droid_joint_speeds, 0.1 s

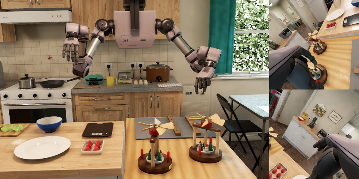R joints 26 24 125 29 -95 8, 549 -320 1351, 25 4 -97, 95 16 26, 96, tips 15 -12 123, 26 105 124, 5 106 125, -16 106 122, -40 102 103. L joints 9 38 110 60 -82 -27, 487 360 1162, 0 0 -100, -73 69 0, 31, tips 15 -15 124, 23 -78 126, 5 -43 74, -11 -40 66, -27 -37 60. Torso joints 787. Base. Camera 1889 -34 1485, -98 1 -21, 2 100 -2

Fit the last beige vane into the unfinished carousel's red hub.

done
